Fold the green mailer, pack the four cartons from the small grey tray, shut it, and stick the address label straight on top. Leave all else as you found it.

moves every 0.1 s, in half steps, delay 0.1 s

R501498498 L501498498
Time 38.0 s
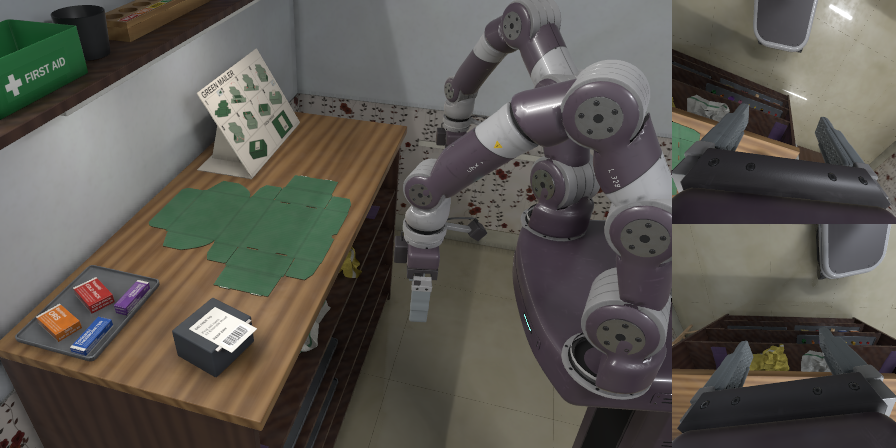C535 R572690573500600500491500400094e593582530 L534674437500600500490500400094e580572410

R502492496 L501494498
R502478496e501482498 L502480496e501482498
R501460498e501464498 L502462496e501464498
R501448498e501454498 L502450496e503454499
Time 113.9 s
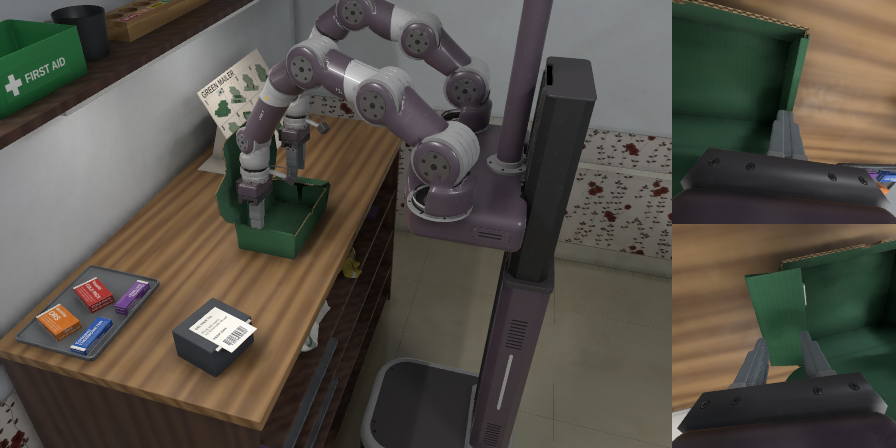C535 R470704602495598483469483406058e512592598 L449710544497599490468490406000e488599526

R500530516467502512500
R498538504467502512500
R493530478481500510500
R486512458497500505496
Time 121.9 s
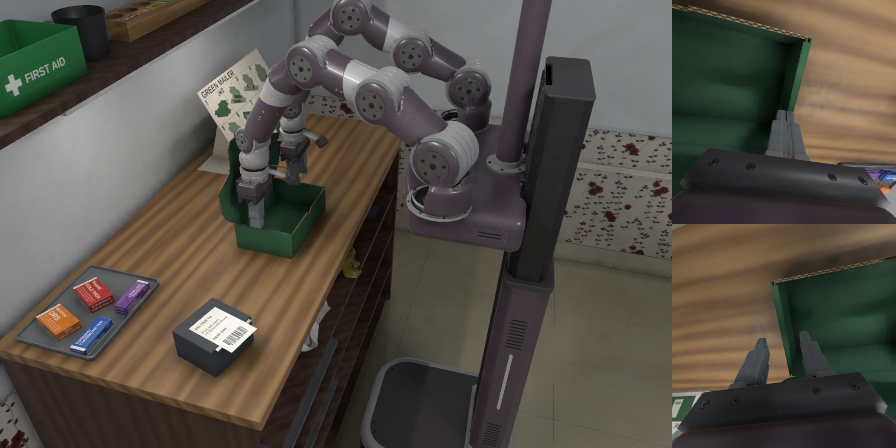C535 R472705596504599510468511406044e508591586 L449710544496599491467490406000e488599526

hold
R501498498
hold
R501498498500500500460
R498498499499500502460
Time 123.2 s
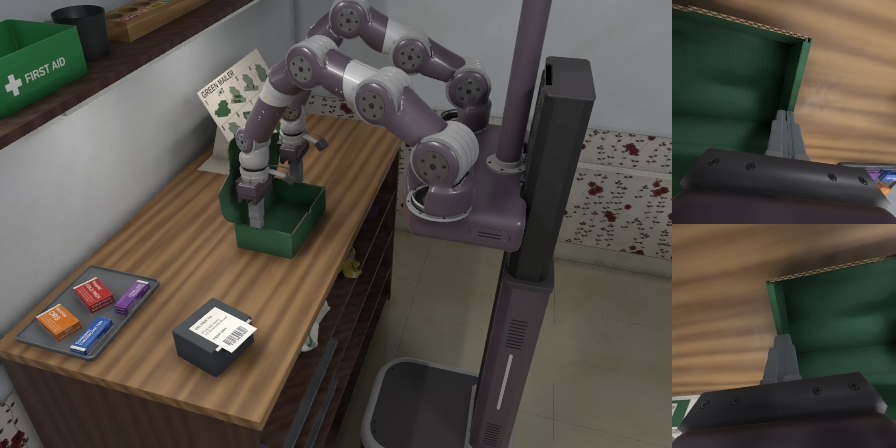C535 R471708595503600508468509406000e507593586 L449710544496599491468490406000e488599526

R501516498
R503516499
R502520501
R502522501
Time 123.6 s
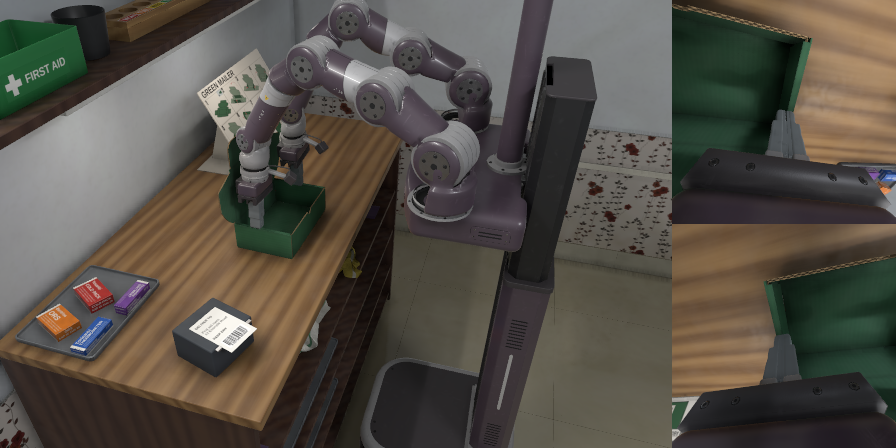C535 R471709595502600509468509406000e507594586 L449710544496600491468490406000e488599526

R502522501
hold
hold
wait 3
R502504501 L503488499
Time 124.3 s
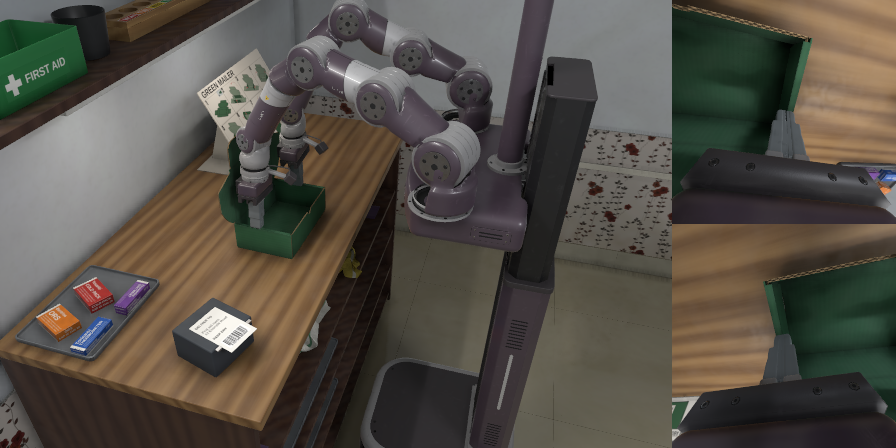C535 R471710595503600509468509406000e506595586 L449710544496600491468490406000e488600526

R504480502 L504468493
R512446499497500501500 L506446467
R524414497495500502500 L513436432503498499500
R538402493491496504500 L523446401505498498500
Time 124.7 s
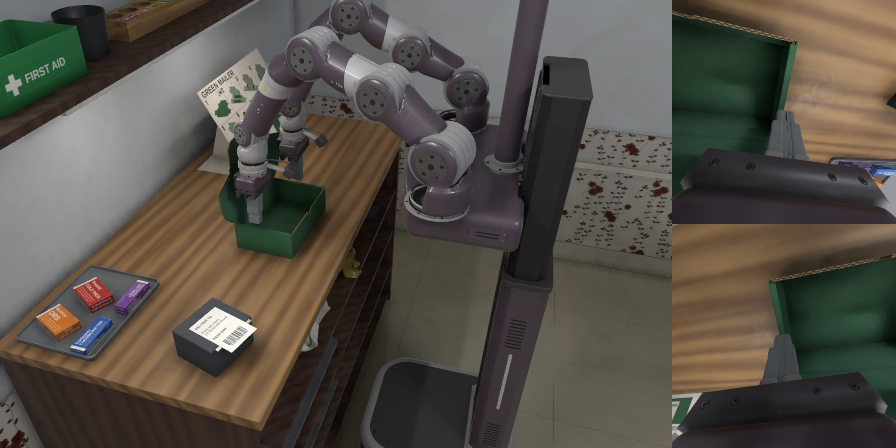C535 R472703595503600507468508406000e509590586 L449703540497600491468490406000e490594524

R541410490486494504500 L523464383505498498540
R526444493489496503500 L521474380505498498540
L519476379505498496540
R502498501 L519476379505498496536
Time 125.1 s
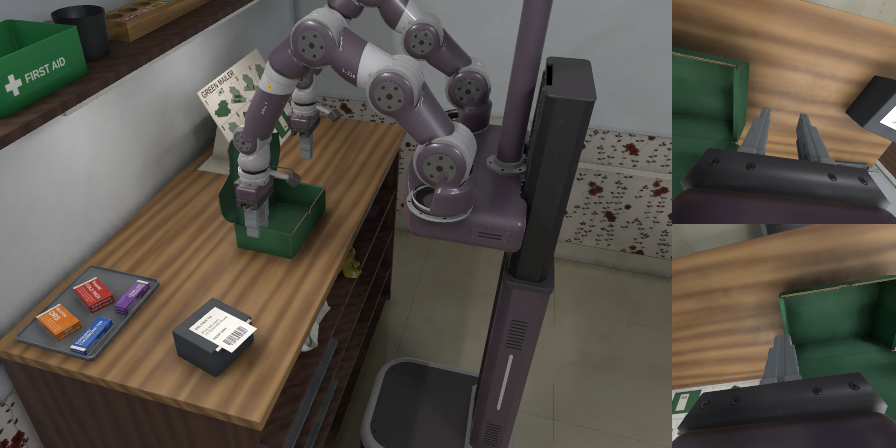C535 R478688594499600500470500405000e520576587 L453695516497600496469495405040e492582509

L520476377504498497500
L522474378504498497500
L523474385504498497500
L516484427
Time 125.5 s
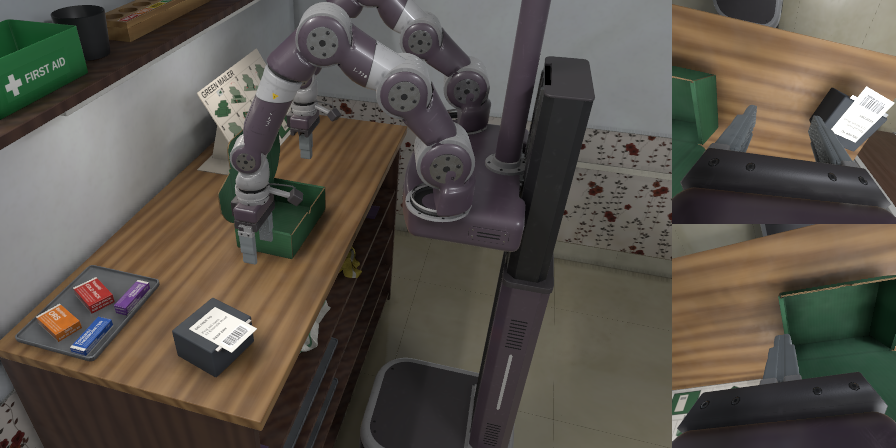C535 R478688594500600500470500405000e520576587 L457691491500600500470500405074e495575492

hold
L501498498
hold
hold
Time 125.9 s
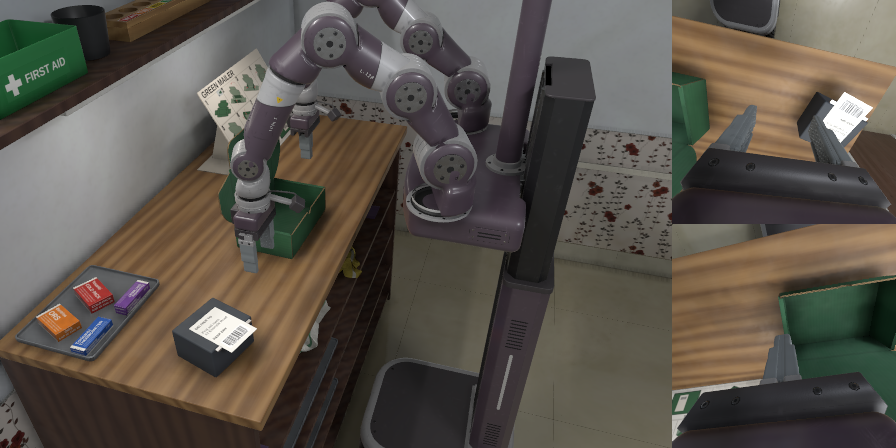C535 R478688594500600500470500405000e520576587 L458689485500600501470501405074e496574486

hold
hold
hold
hold
R503500504 L503498499
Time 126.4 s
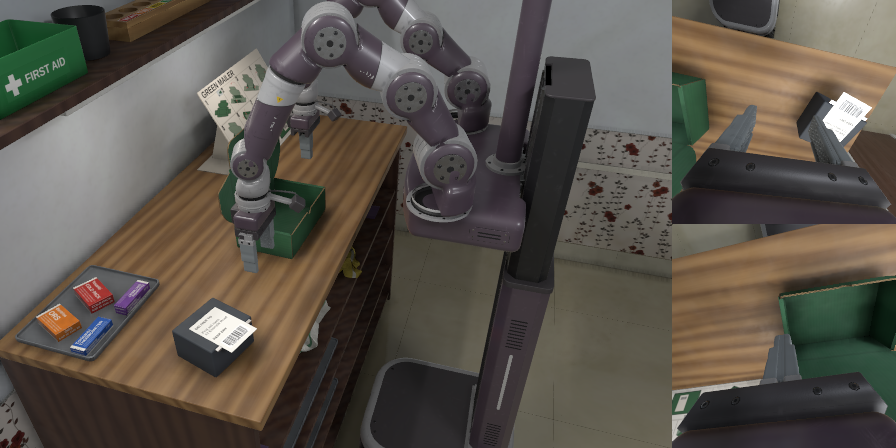C535 R478688594500600500470500405000e520576587 L458689485500600500470500405074e497574486

hold
hold
R503498499
hold
B499501498
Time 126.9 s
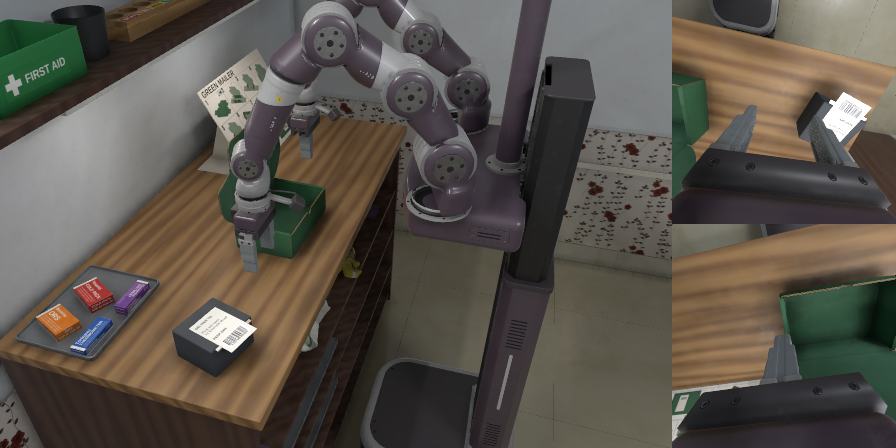C535 R478688594500600500470500405000e520576588 L458689485500600500470500404074e497573486

B498503493
B495507485
B493512477
B490516469
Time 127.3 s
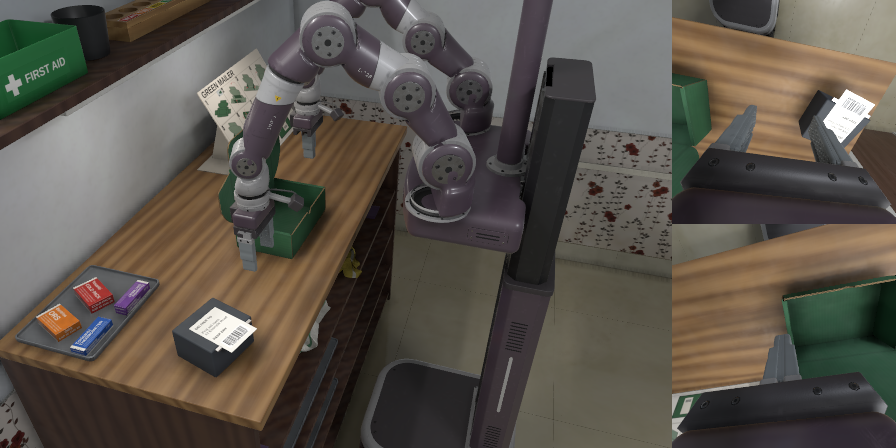C535 R481688595500600500467500405000e522576587 L457689486500600500468500405074e496573486

B488520460
B486524453
B484527446
B482530440
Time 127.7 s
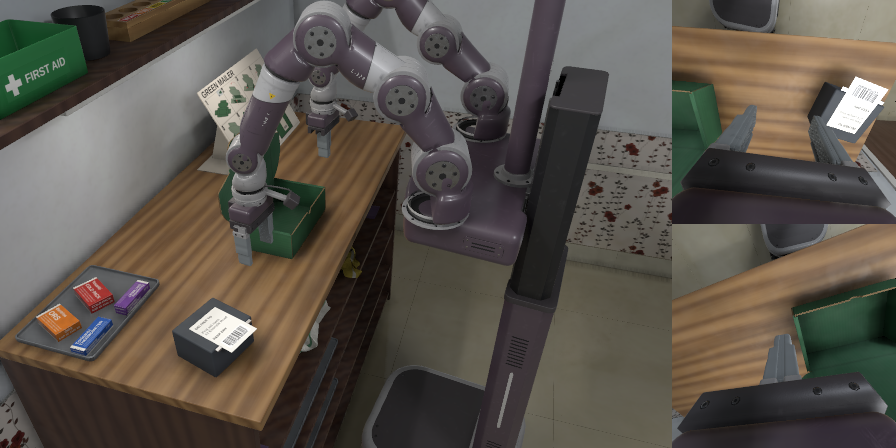C535 R492688596500600500456500410000e531576584 L455689491500600500456500410074e494573486

L503500499 B481533434
B480536429
B478539425
B477541421
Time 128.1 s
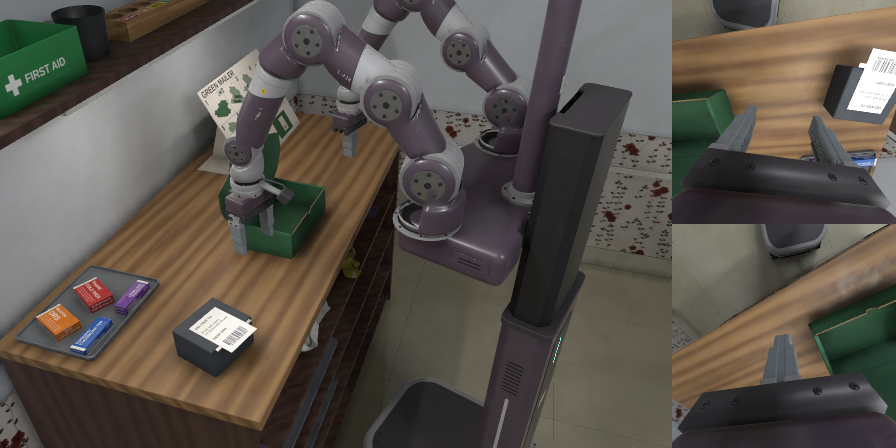C535 R510688596500600500439500420000e545576577 L454689500500600500440500420074e490574487

B477542418
B476543415
B476544414
B476544413
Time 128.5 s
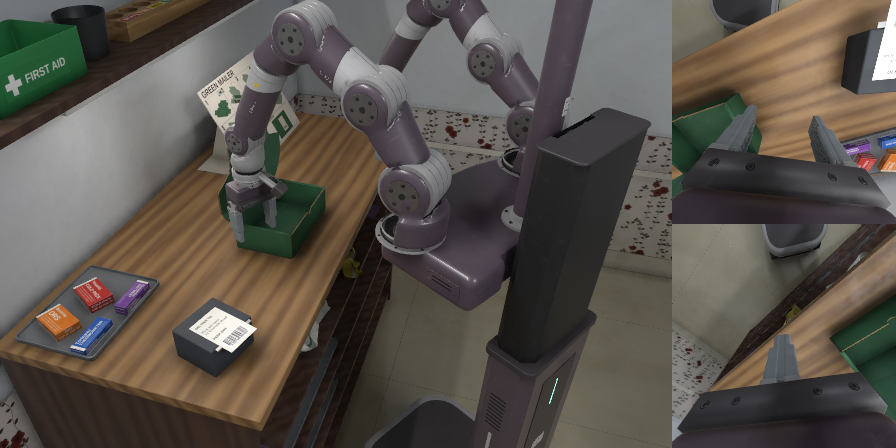C535 R531688590500600500422500437000e560576563 L453689510500600500422500437074e486574489

B476544414
B476544415
B476543416
B477541419
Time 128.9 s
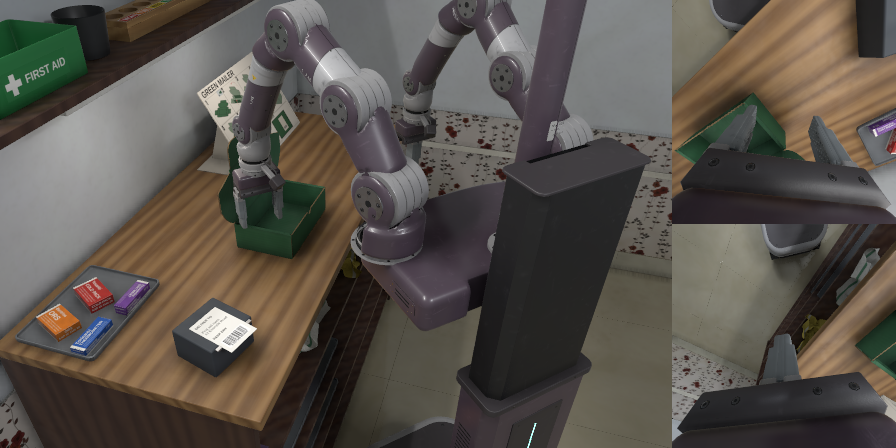C535 R551688579500600500409500459000e573576546 L456689521500600500409500458074e483574493

B478539423
B479537427
B480535431
B481532437
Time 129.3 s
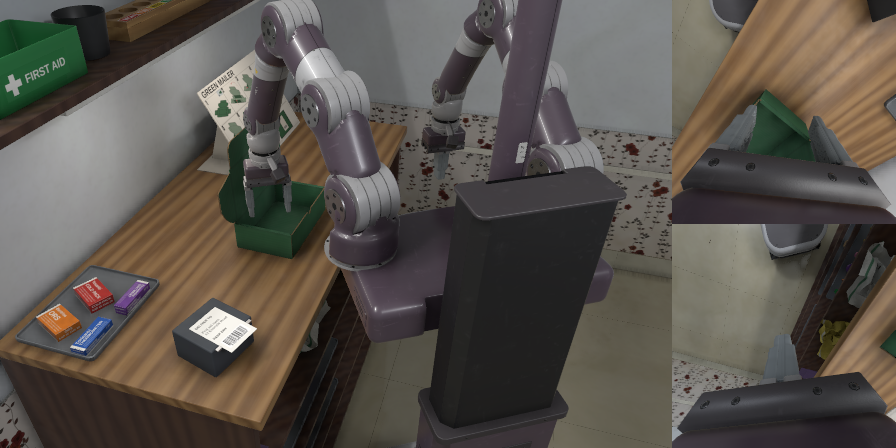C535 R566688566500600500402500480000e580576528 L460689530500600500402500480074e480574497

B483529443
B485526450
B487522457
B489518464
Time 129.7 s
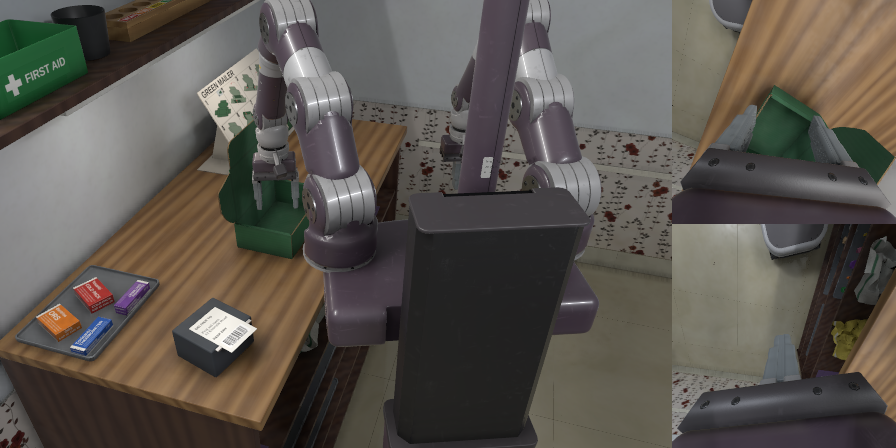C535 R574688554500600500400500496000e582576514 L465689536500600500400500495074e479574500

B492514472
B494510480
B496505488
hold
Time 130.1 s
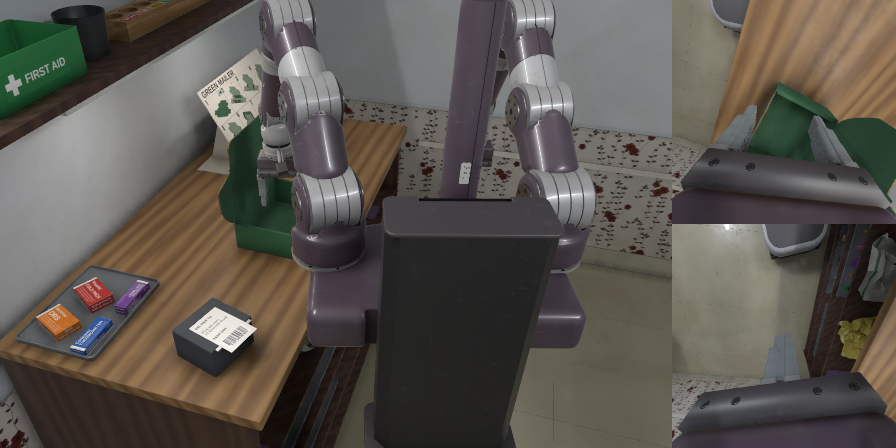C535 R577688548500600500400500503000e583576506 L467689538500600500400500503074e478574501

hold
hold
R501498498
hold
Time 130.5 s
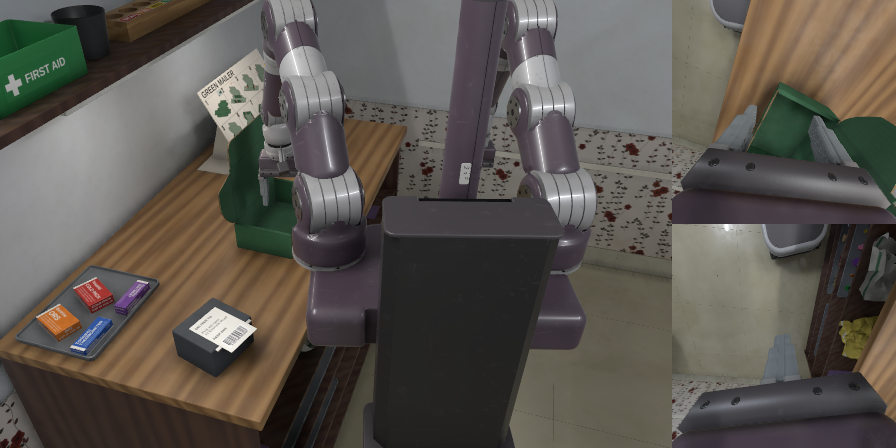C535 R578688548500600500400500504000e583576506 L468689538500600500400500503074e479574501

hold
hold
hold
L455504469504482502500
L405512440507466504500
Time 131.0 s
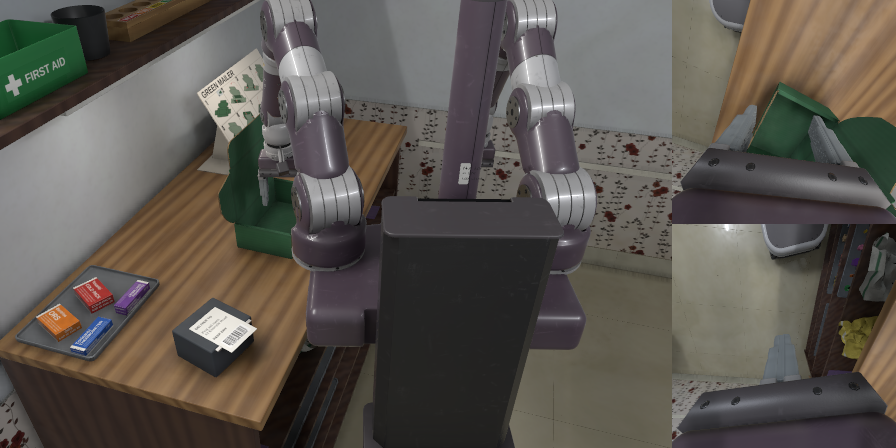C535 R578688548500600500400500504000e583576506 L467689538500600500400500503074e479574501

L379516429508464502500
L375518433507468504500
L374520438506470506500
L375518441506472506500
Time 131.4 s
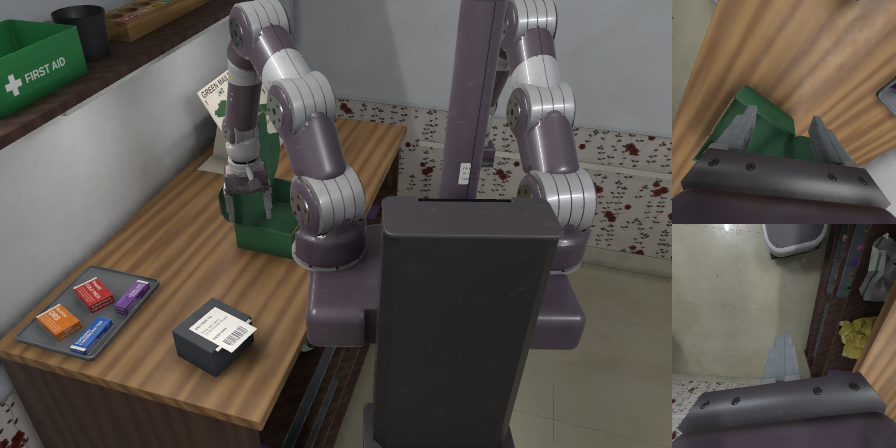C535 R578688547500600500400500504000e583576506 L445693526499600505402500480074e465574495

L377518441504474505500
L375520441504474505500
L374520440504476505500
L373520441504476505500
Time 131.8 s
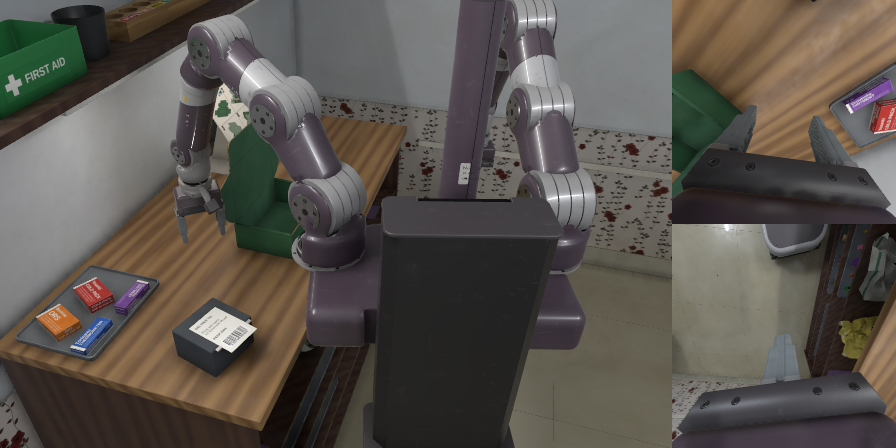C535 R578688548500600500400500504000e583576506 L419697515496600509408500461074e449580487

L372520443504476505500
L373520444504476505500
L371520445504478505500
L371520445503478506500
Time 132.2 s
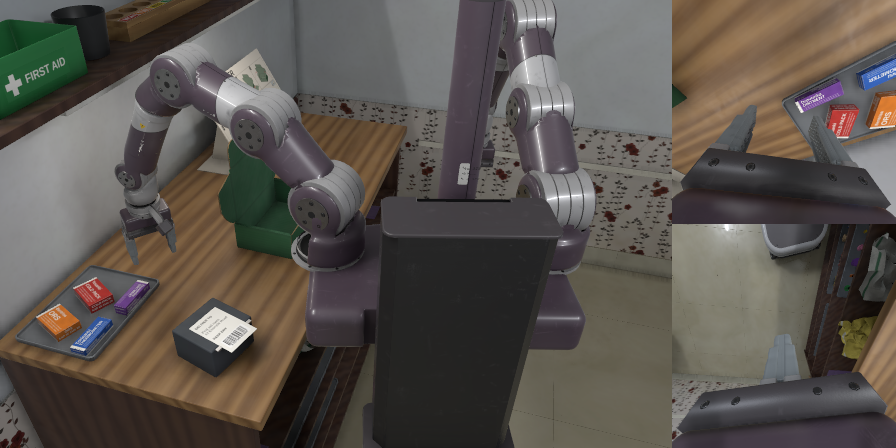C535 R578688548500600500400500504000e583576506 L392702503493599511416500446074e434589478

L371520445503478506500
L381518448504478505500
L423510466503486504500
hold
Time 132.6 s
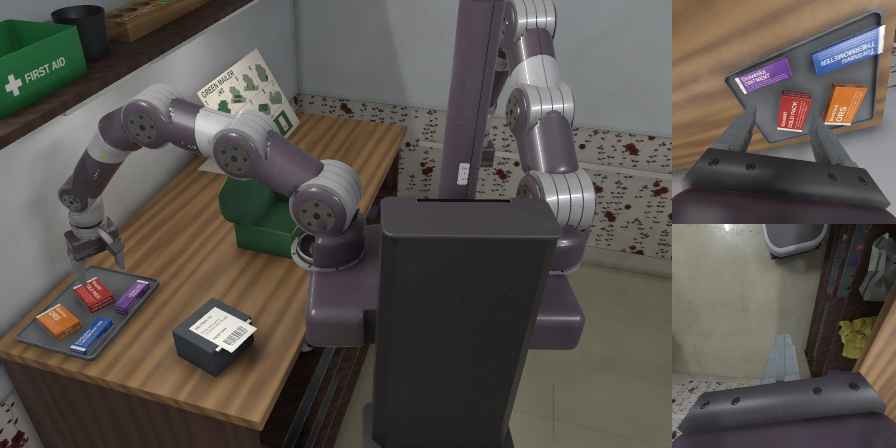C535 R578688548500600500400500504000e583576506 L366707492490599513425501434074e423605470

L497496496
hold
hold
hold
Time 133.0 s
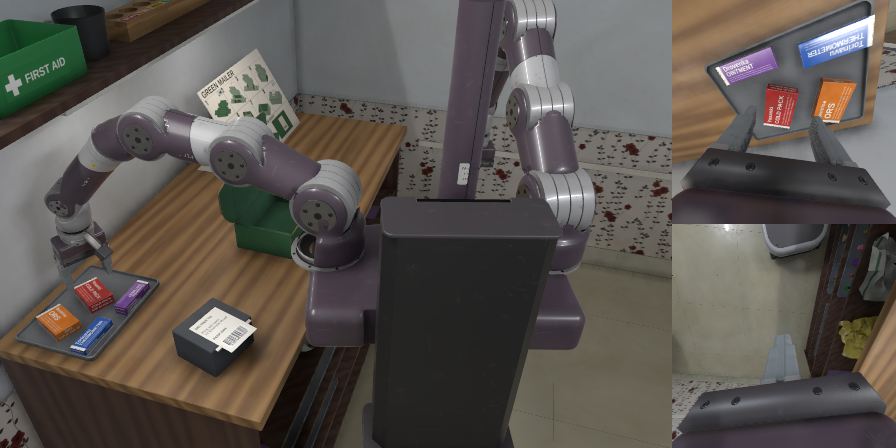C535 R578688548500600500400500504000e583576506 L362707491489599513427500432074e422607469

L493530512502496501500
L491562525
L492580523500498500500
L492576516
